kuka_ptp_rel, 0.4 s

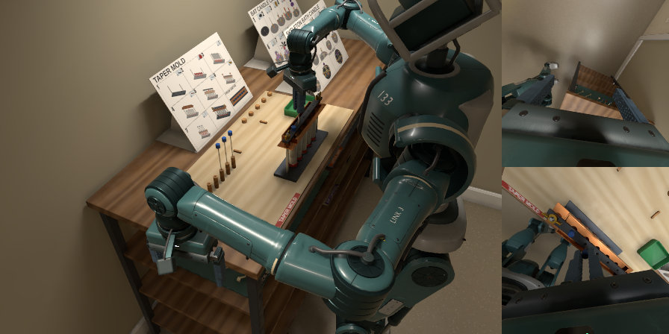R joints 100 57 -90 130 -80 93 33, 341 -197 1081, 0 0 -100, 64 -77 0, 12. L joints 105 72 -95 89 -85 100 -77, 451 449 1108, 0 0 -100, 100 -8 0, 110. Torso joints 460. Base. Camera 202 853 1742, 21 -73 -65, -97 -23 -5

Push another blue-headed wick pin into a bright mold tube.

R: PTP_REL {A1 -3.69, A2 0.17, A3 -1.70, A4 0.53, A5 -4.48, A6 -2.31, A7 -7.72}
R: GRIP(0.4)
